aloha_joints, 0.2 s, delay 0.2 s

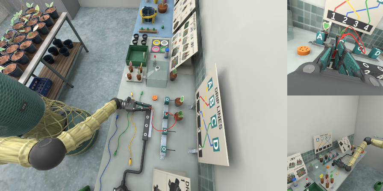R joints 98 4 46 88 6 81 133, 937 98 66, 100 -5 -3, -5 -100 0, 11. Torso joints 601. Base. Camera 990 -211 913, -9 43 -90, 99 8 -6
[1.704, 0.071, 0.809, 1.544, 0.108, 1.418, 2.317, 0.10, 0.601, 0.000, 0.000, 0.000]

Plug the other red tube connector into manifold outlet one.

[1.705, 0.071, 0.810, 1.546, 0.110, 1.419, 2.316, 0.22, 0.602, 0.000, 0.000, 0.000]
